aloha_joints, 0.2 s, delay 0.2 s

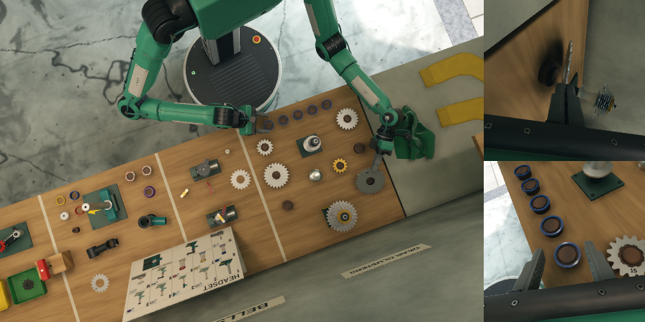R joints 12 40 -38 127 -131 55 -11, 458 -75 50, 37 69 -63, 88 -47 0, 55. L joints 34 7 3 69 -127 58 36, 820 215 56, 69 -57 -43, 33 -28 90, 2. Torso joints 664. Base. Camera 652 -290 1457, -8 4 -100, 48 88 0
[0.593, 0.118, 0.056, 1.196, -2.224, 1.018, 0.622, 0.01, 0.201, 0.694, -0.667, 2.214, -2.291, 0.958, -0.193, 0.50, 0.664, 0.000, 0.000, 0.000]

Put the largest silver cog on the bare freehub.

[0.566, 0.121, 0.086, 1.337, -2.072, 1.185, 0.588, 0.01, 0.199, 0.694, -0.667, 2.212, -2.292, 0.956, -0.195, 0.50, 0.665, 0.000, 0.000, 0.001]
